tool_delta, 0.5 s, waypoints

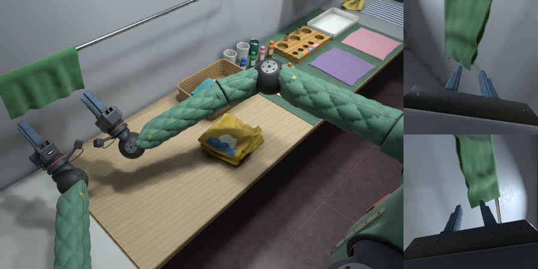R -351 703 850, -67 -61 42, 45 -79 -43, 40. L -497 698 705, -64 -61 46, -44 79 44, 39. Base. Camera 1027, 1 71 70, 100 -2 0

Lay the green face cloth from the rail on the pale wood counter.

R497504544500500500500 L504492541500500500500 B500500500
